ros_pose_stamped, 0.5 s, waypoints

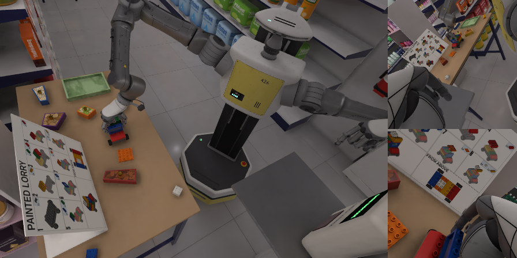R 526 -444 78, 0 0 -100, 87 -49 0, 39, tips 12 12 134, 17 86 135, 7 48 67, -11 47 60. L 270 399 378, 0 0 -100, -42 91 0, 55, tips 11 -2 134, 16 -100 136, 7 -47 80, -11 -44 71. Base. Camera 923 55 867, -60 -20 -77, -49 86 16
right_pose: {position: {x: 0.5258, y: -0.4435, z: 0.0780}, orientation: {x: 0.862, y: 0.507, z: 0.000, w: 0.000}}
right_gripper: {position: 0.0385}
right_thumb: {thumb_x: 0.0123, thumb_y: 0.0123, thumb_z: 0.1336}
right_index: {index_x: 0.0169, index_y: 0.0859, index_z: 0.1352}
right_middle: {middle_x: 0.0066, middle_y: 0.0482, middle_z: 0.0674}
right_ring: {ring_x: -0.0107, ring_y: 0.0466, ring_z: 0.0604}
left_pose: {position: {x: 0.2697, y: 0.3986, z: 0.3779}, orientation: {x: 0.216, y: -0.976, z: -0.002, w: 0.000}}
left_gripper: {position: 0.0550}
left_thumb: {thumb_x: 0.0106, thumb_y: -0.0020, thumb_z: 0.1338}
left_index: {index_x: 0.0162, index_y: -0.0997, index_z: 0.1355}
left_middle: {middle_x: 0.0066, middle_y: -0.0467, middle_z: 0.0802}
left_ring: {ring_x: -0.0111, ring_y: -0.0438, ring_z: 0.0713}
base: {forward: 0.0000, left: 0.0000, turn_left: 0.000}

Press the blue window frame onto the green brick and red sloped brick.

right_pose: {position: {x: 0.5250, y: -0.4444, z: 0.0765}, orientation: {x: 0.862, y: 0.506, z: -0.002, w: -0.002}}
right_gripper: {position: 0.0406}
right_thumb: {thumb_x: 0.0123, thumb_y: 0.0112, thumb_z: 0.1336}
right_index: {index_x: 0.0169, index_y: 0.0872, index_z: 0.1352}
right_middle: {middle_x: 0.0066, middle_y: 0.0482, middle_z: 0.0678}
right_ring: {ring_x: -0.0107, ring_y: 0.0459, ring_z: 0.0608}
left_pose: {position: {x: 0.2709, y: 0.3973, z: 0.3784}, orientation: {x: 0.216, y: -0.976, z: -0.003, w: 0.000}}
left_gripper: {position: 0.0549}
left_thumb: {thumb_x: 0.0102, thumb_y: -0.0027, thumb_z: 0.1338}
left_middle: {middle_x: 0.0066, middle_y: -0.0467, middle_z: 0.0803}
left_ring: {ring_x: -0.0111, ring_y: -0.0441, ring_z: 0.0705}
base: {forward: -0.0001, left: 0.0001, turn_left: 0.000}
